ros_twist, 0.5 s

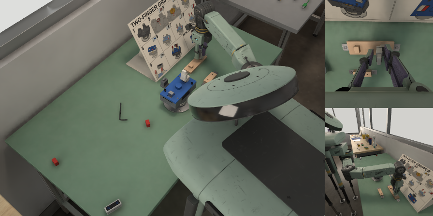R 659 -436 52, 0 0 -100, 20 -98 0, 28. Base. Camera -106 454 1173, 45 -39 -80, -65 -76 0

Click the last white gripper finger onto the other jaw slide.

twist: {linear: {x: 0.001, y: 0.001, z: 0.000}, angular: {x: 0.01, y: 0.01, z: 0.00}}
gripper: {position: 0.001}
cmd_vel: {linear: {x: 0.000, y: 0.000}, angular: {z: 0.000}}
